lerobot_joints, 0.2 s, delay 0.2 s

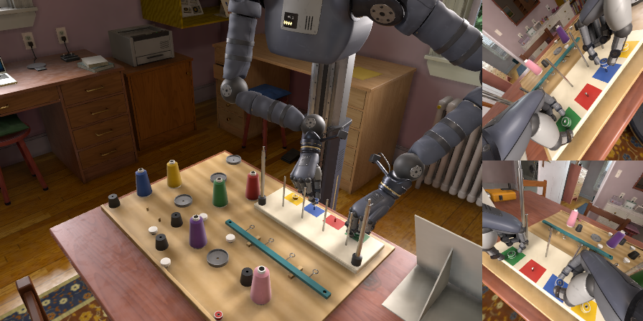R joints 15 3 -96 89 154 71 -73, 233 170 71, -2 34 -94, 100 6 0, 5, tips 15 32 125, 15 60 126, 7 44 64, -10 43 57, -22 42 52. L joints -37 56 -20 105 17 -12 20, 252 324 44, 1 -1 -100, -89 45 -1, 18, tips 15 -24 125, 15 -70 125, 6 -43 74, -10 -41 66, -21 -39 60. Torso joints 873. Base. Camera 1048 582 746, -65 -56 -52, -65 76 -1
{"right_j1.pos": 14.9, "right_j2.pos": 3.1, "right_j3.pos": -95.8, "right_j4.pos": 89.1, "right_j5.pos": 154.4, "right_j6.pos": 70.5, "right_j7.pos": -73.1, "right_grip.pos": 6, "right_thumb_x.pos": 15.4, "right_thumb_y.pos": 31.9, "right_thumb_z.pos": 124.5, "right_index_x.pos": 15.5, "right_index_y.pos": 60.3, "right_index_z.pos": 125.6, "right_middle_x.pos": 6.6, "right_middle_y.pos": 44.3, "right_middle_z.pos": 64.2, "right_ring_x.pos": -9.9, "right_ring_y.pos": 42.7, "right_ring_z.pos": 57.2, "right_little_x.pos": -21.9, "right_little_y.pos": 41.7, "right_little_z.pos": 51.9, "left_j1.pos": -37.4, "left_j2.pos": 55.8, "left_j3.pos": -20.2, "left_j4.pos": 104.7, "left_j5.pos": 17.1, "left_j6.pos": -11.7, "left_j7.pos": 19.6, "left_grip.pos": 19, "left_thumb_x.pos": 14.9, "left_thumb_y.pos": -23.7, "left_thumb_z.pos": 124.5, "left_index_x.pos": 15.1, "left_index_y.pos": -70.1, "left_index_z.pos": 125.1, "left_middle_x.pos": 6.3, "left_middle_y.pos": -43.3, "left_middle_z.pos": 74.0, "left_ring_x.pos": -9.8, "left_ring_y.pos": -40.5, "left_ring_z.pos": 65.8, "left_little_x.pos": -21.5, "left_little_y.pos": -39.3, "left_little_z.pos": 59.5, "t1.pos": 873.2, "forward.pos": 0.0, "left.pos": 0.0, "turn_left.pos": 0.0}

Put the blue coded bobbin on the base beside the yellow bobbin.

{"right_j1.pos": 12.4, "right_j2.pos": 3.2, "right_j3.pos": -93.0, "right_j4.pos": 87.4, "right_j5.pos": 152.6, "right_j6.pos": 67.9, "right_j7.pos": -74.8, "right_grip.pos": 0, "right_thumb_x.pos": 16.3, "right_thumb_y.pos": 39.0, "right_thumb_z.pos": 123.2, "right_index_x.pos": 16.5, "right_index_y.pos": 53.9, "right_index_z.pos": 123.6, "right_middle_x.pos": 6.6, "right_middle_y.pos": 44.3, "right_middle_z.pos": 64.9, "right_ring_x.pos": -9.9, "right_ring_y.pos": 41.8, "right_ring_z.pos": 58.4, "right_little_x.pos": -20.8, "right_little_y.pos": 40.7, "right_little_z.pos": 53.2, "left_j1.pos": -37.4, "left_j2.pos": 55.8, "left_j3.pos": -20.3, "left_j4.pos": 104.6, "left_j5.pos": 17.1, "left_j6.pos": -11.6, "left_j7.pos": 19.6, "left_grip.pos": 19, "left_thumb_x.pos": 14.9, "left_thumb_y.pos": -22.8, "left_thumb_z.pos": 124.5, "left_index_x.pos": 15.2, "left_index_y.pos": -70.1, "left_index_z.pos": 125.5, "left_middle_x.pos": 6.2, "left_middle_y.pos": -43.6, "left_middle_z.pos": 73.8, "left_ring_x.pos": -9.9, "left_ring_y.pos": -40.5, "left_ring_z.pos": 65.8, "left_little_x.pos": -21.1, "left_little_y.pos": -39.5, "left_little_z.pos": 59.3, "t1.pos": 873.3, "forward.pos": 0.1, "left.pos": 0.0, "turn_left.pos": 0.0}
